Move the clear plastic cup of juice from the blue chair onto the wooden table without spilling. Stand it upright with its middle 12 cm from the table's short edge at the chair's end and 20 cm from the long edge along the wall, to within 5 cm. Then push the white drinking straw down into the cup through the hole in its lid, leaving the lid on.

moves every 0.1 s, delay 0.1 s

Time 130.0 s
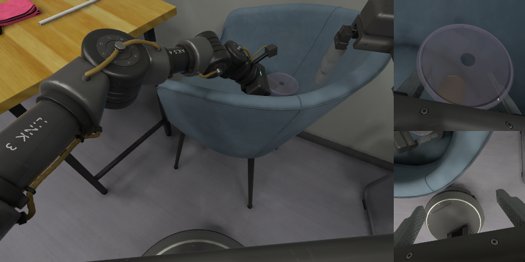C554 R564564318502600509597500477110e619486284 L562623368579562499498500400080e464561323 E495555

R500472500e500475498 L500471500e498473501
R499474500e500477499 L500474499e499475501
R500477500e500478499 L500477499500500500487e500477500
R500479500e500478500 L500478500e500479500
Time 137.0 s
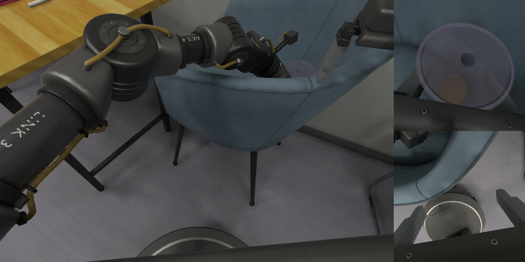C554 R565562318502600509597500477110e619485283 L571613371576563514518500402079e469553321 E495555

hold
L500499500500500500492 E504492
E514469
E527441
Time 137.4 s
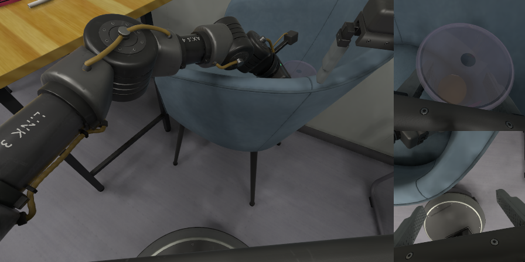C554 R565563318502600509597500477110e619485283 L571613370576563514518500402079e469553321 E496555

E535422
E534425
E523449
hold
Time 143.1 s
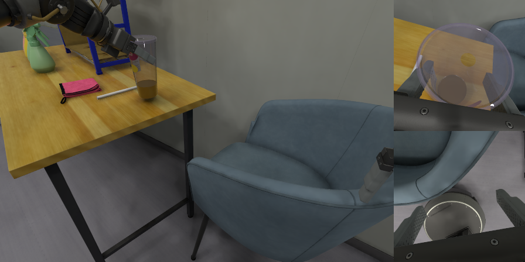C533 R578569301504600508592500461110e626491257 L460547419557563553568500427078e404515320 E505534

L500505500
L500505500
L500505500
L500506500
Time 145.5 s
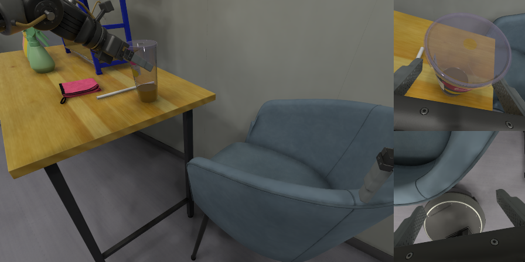C533 R578569301504600508592500461110e625491257 L455549415557563553568500427109e397516317 E505534

L454508480496501504500
L451517493494502506460
L449526506492502508460
L450529513491502509460
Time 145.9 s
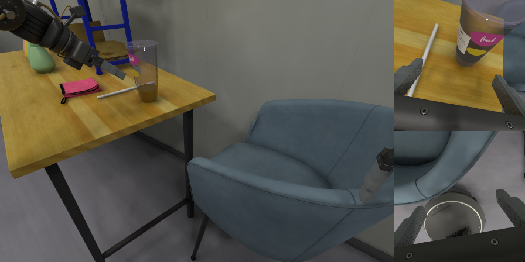C533 R578569301504600508592500461110e626491257 L436554408554568549567500426101e385516311 E505534

L454527515492502509460
L459524513493502509460
L467519511495502507500
L476514508496501505500
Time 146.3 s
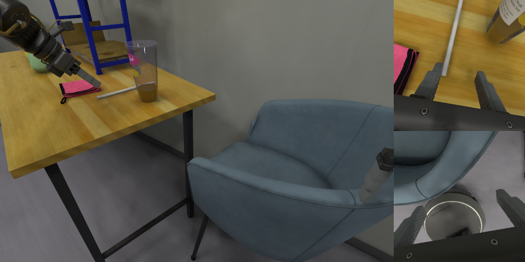C533 R578569301504600508592500461110e626491257 L418564414547579539565500424044e396518318 E505534

L487507505498500503500
hold
L500499500500500501500
L501500500
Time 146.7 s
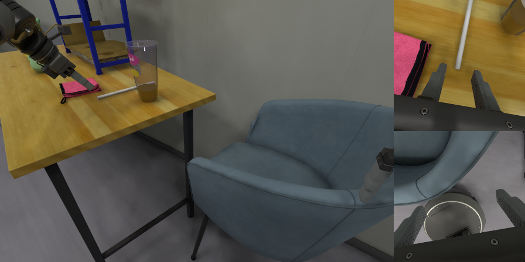C533 R578569301504600508592500461110e626491257 L413567415544582537564500423040e403522323 E505534

hold
hold
L505510505500500500490
L510520509
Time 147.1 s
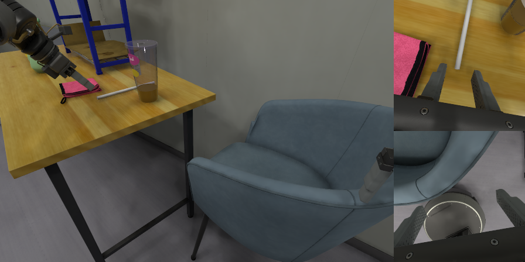C533 R578569301504600508592500461110e626491257 L413567416544582537564500423040e403522323 E505534

L513526512
L512523511
L509517508
L506510505
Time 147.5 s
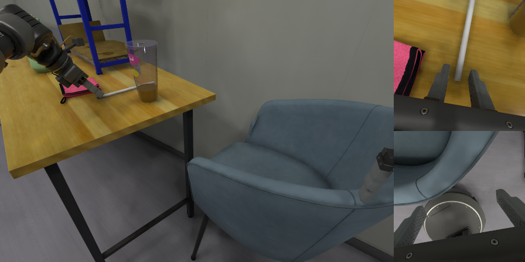C533 R578569301504600508592500461110e626491257 L418577420544582537564500423030e406528326 E505534

L503504502
hold
hold
L500500500500500500470
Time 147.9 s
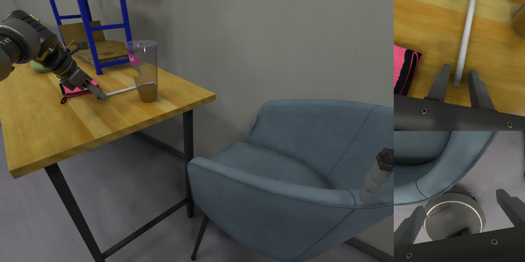C533 R578569301504600508592500461110e626491257 L419578421544582537564500423030e407530327 E505534

hold
hold
hold
hold
hold
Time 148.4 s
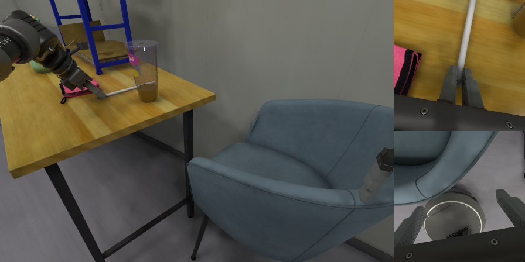C533 R578569301504600508592500461110e626491257 L419578421544582537564500423009e407530327 E505534

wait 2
R500499500 L499499500
R500495500e500495500 L500495500e498494499
R500488500e500488500 L500488500e498488499
R500482500e500482500 L500481500e499481500
R500477499e500479500 L500477500e501479500
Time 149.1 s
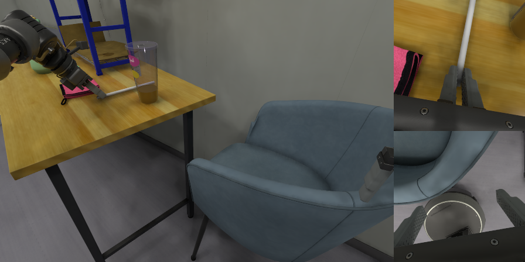C533 R578569301504600508592500461110e626491257 L419578421544582537564500423009e407529327 E505534

R500473500e499476498 L500473500e502476500
R500474500e499476498 L500473500e502477500
R500476500e499477499 L500475500e501478500
R500480499e500479501 L500480500e500479500
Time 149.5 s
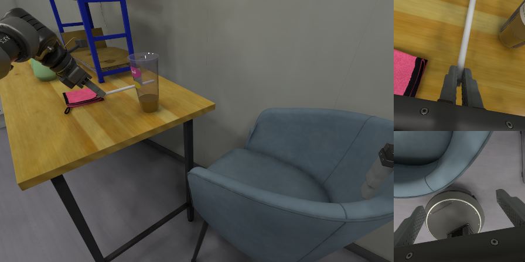C533 R578567301504600508592500461110e625491256 L419577421544582537564500423009e408529327 E505534

R500479500e501479501 L500480500e499479500
R500478500e500478500 L500478500e500478500
R500477500e500478500 L500476500e500478500
R500479499e500478500 L500478500e500478500
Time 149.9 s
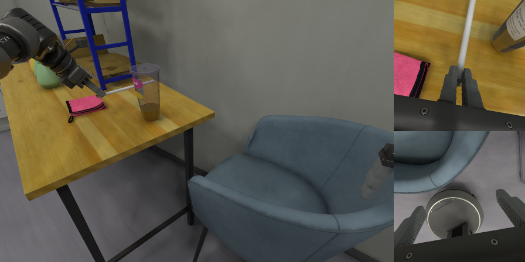C533 R578567301504600508592500461110e625491256 L419577421544582537564500423009e408529327 E505534

R500478500e500478500 L500478500e500478500
R500478500e500478500 L500478500e500478500
R500479500e500479501 L500479500e500479500
R500478500e500478500 L500478500e500478500
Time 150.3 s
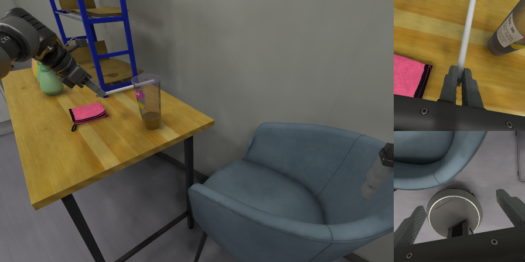C533 R578567301504600508592500461110e625491256 L419577421544582537564500423009e408529327 E505534

R500479500e500478500 L500479500e500478500
R500479500e500478500 L500479499e499478500
R500478499e500478500 L500477499e500478500
R500478499e500479500 L500478500e500478500
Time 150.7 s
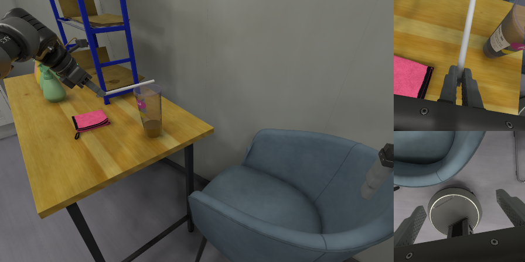C533 R578567301504600508592500461110e625491256 L419577421544582537564500423009e408529327 E505534

R500480500e501479501 L500480500e500480500
R500485500e501480503 L500485500e497481500
R500491500e501487503 L499491500e497487500
Le498495500
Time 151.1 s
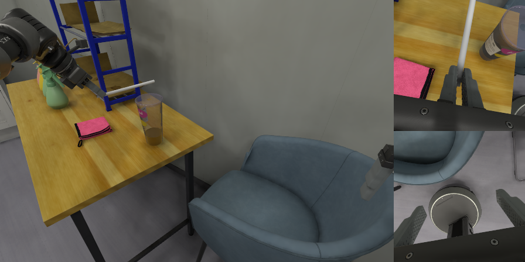C533 R578568301504600508592500461110e625491257 L419578421544582537564500423009e407529327 E505534

hold
L501499500
hold
hold
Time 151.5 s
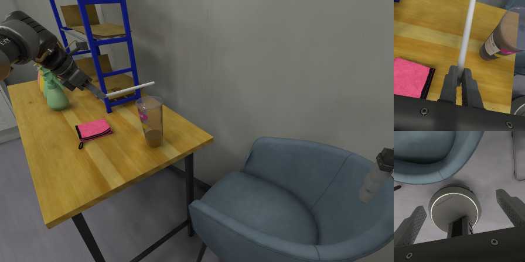C533 R578569301504600508592500461110e626491257 L419579421544582537564500423009e407530327 E505534

L508492492501501501500
L515484483502504503500
L520475478505508507500
L520474479507511510500
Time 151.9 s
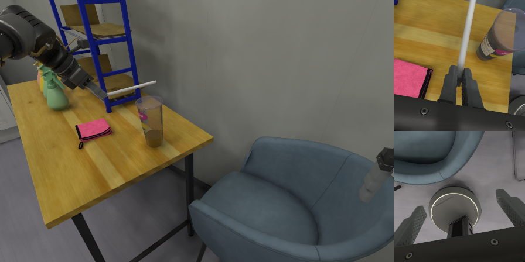C533 R578569301504600508592500461110e626491257 L422576418543582537563502422009e403525324 E505534

L517478486507513512500e500478490
L511483494507514512500e509486497
L508485499507514512500e512489499
L507485499508514512500e511490499
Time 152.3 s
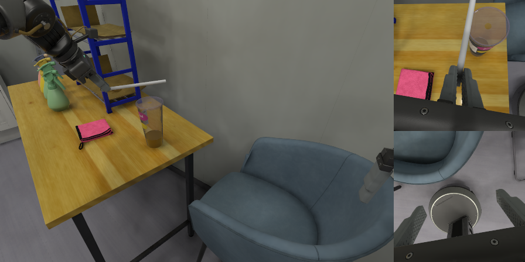C533 R578569301504600508592500461110e626491257 L429567412537584539547519414009e401516319 E505534

L507485498508514513500e510490498
L508485498508514513500
L508485499508514512500
L507485500508514512500e506490496
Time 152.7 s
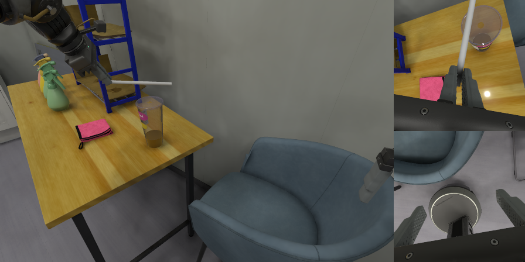C533 R578569301504600508592500461110e626491257 L432561412530586541524535410009e405511318 E505534

L507485499508514512500e506492497
L507485499508514512500e506493497
L507485499508514512500
L508484499508514513500
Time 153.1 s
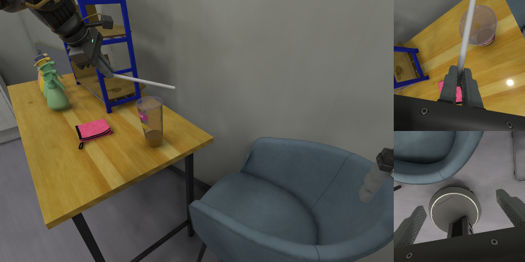C533 R578569301504600508592500461110e626491257 L434555411524586546500547412009e408507317 E505534

L508484499508514513500e504491495
L508485499508514512500e502493496
L507485500508514512500
L507485500508514512500
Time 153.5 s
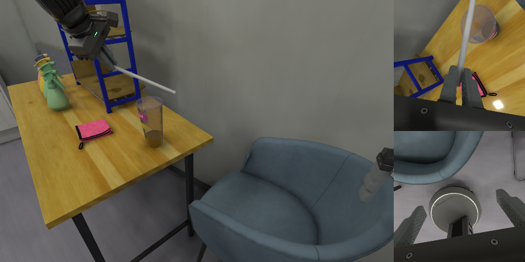C533 R578569301504600508592500461110e625491257 L437549411519584551474555420009e409504315 E505534

L508484499508514512500
L508484499509514512500e499493494
L508484499508514512500e500494495
L507484499508513512500
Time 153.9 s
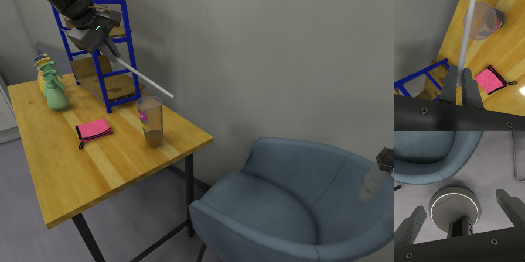C533 R578569301504600508592500461110e626491257 L441543411516580557449556435009e410500312 E505534

L508484499508514512500
L509485499508514512500
L509484499508514512500e500495495
L509484499508514512500e499496496
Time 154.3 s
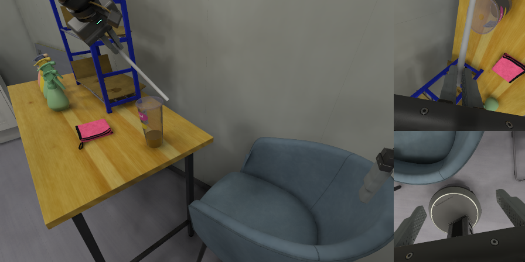C533 R578569301504600508592500461110e626491257 L444537410514576563429552453009e410497310 E505534

L508485500508514512500
L508484500509514512500
L508484499509514512500
L509484499508514512500
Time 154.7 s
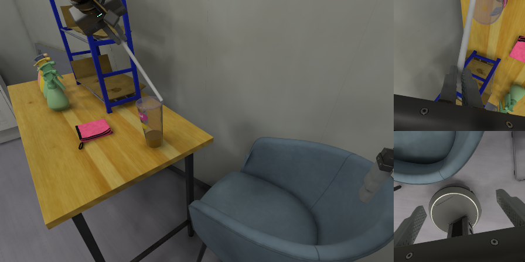C533 R578569301504600508592500461110e626491257 L447531410515571569414543474009e410494307 E505534

L509484499508514512500
L510484499508514512500e499497496
L509488501508514512500e498500499
L509492504508514512500
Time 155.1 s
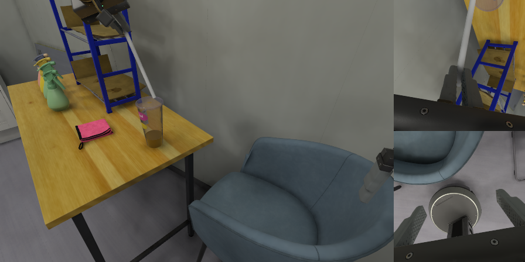C533 R578569301504600508592500461110e626491257 L451524410517566573404529496009e410492305 E505534

L510501508508514512500
L512509512508514512500
L511515515508512511500
L510518515506510509500
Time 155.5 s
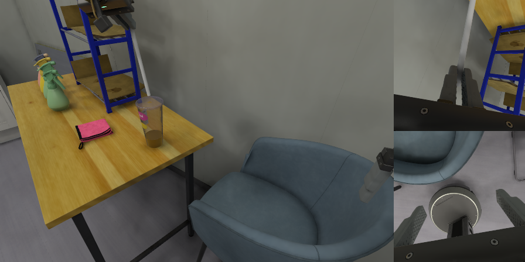C533 R578569301504600508592500461110e626491257 L455523413521561577402512517009e410493306 E505534

L507515512504507506500
L505511508503505504500
L503505504
hold
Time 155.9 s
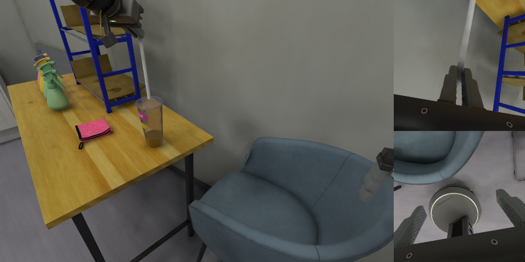C533 R578569301504600508592500461110e626491257 L458530418524558578404501529009e410496309 E505534

hold
hold
L499500499
L499502498
L499503498
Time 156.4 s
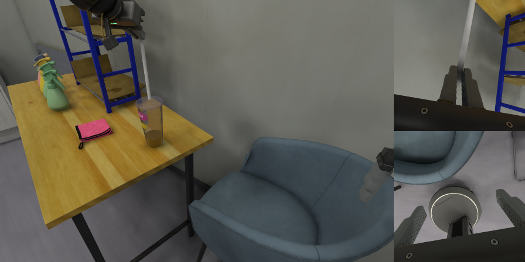C533 R578569301504600508592500461110e626491257 L459530418524557578404500529009e410497310 E505534

L500504499
L500505499
L500505500
L499505500
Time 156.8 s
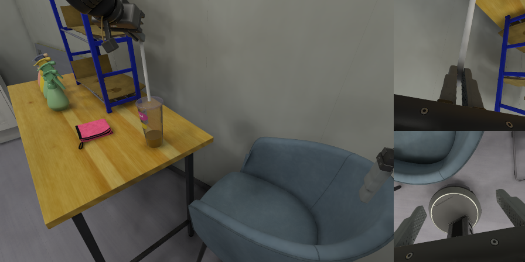C533 R578569301504600508592500461110e626491257 L459532418524557578404500529009e409497310 E505534

L500505500
L500504500
hold
hold
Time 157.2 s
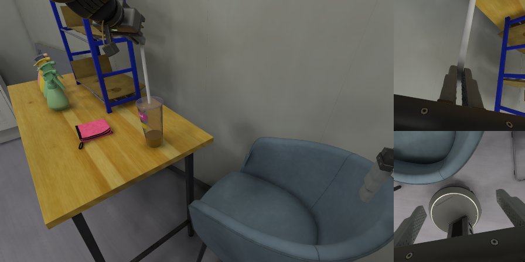C533 R578569301504600508592500461110e626491257 L458534418524557578404500529009e409498310 E505534

hold
L500511499
L500525499e489515508
L500538500
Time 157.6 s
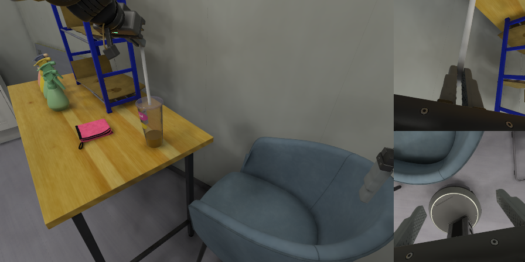C533 R578569301504600508592500461110e626491257 L458537418524557578404500529009e408498310 E505534

L499545501
L500548501
L500548500
L501547499e488527512
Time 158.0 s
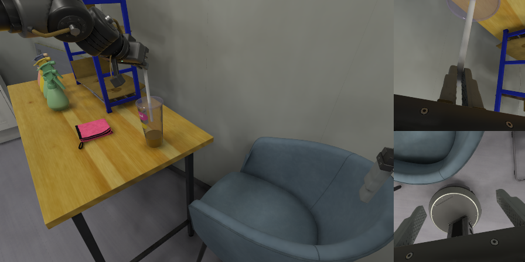C533 R578569301504600508592500461110e626491257 L459554418524557578404500529009e403507315 E505534

L499545499e489528512
L499539500
L500530500
L501519499
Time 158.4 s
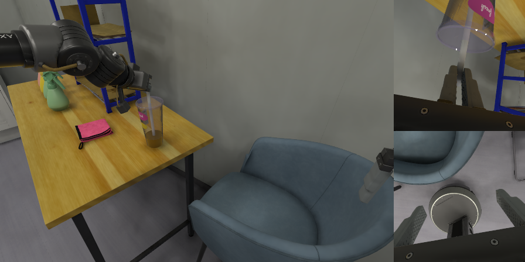C533 R578569301504600508592500461110e626491257 L458572418524557578404500529009e399518319 E505534

L501510499500500500526
L500505500
hold
hold
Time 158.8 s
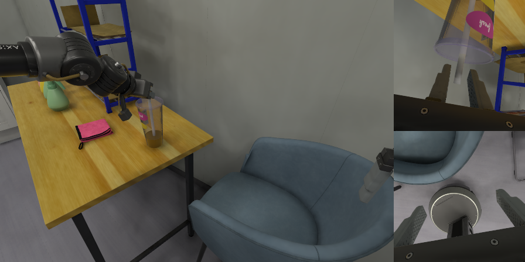C533 R578569301504600508592500461110e626491257 L458576418524557578404500529034e398521321 E505534

hold
hold
hold
L498490496500500500505
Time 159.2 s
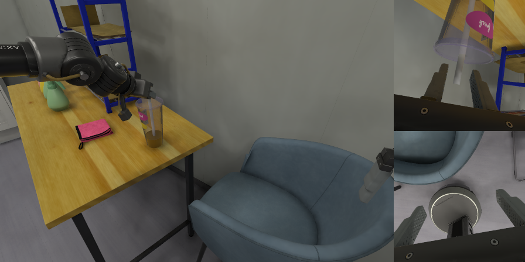C533 R578569301504600508592500461110e626491257 L458576418524557578404500529035e399521321 E505534

L497480492
L496470488
L496466485
L496463485
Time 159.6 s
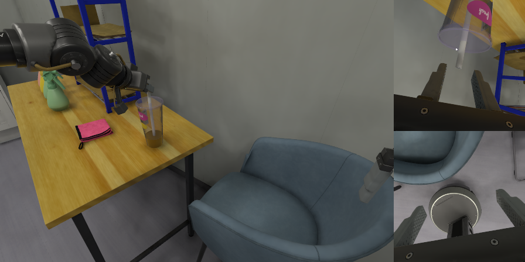C533 R578569301504600508592500461110e626491257 L457568414524557578404500529040e397517318 E505534

L496464486
L496467487e497480486
L497474490e498484488
L498485494e499491493
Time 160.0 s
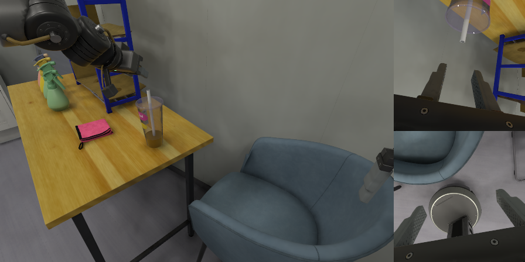C533 R578569301504600508592500461110e626491257 L456554409524557578404500529040e394509312 E505534

Le500497497
hold
hold
hold
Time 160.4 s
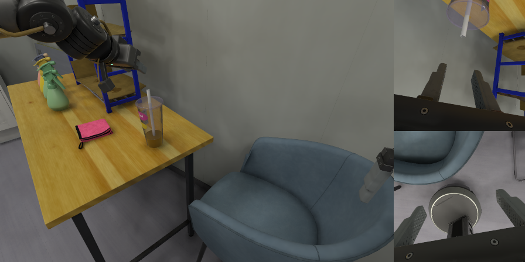C533 R578569301504600508592500461110e626491257 L455551408524557578404500529040e394507310 E505534

hold
hold
hold
hold
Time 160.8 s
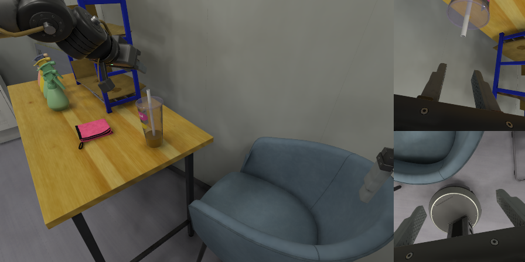C533 R578569301504600508592500461110e626491257 L455551408524557578404500529040e394507310 E505534

hold
hold
hold
hold
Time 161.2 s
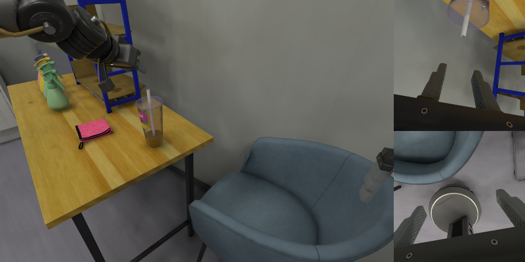C533 R578569301504600508592500461110e626491257 L455551408524557578404500529040e394507310 E505534

done
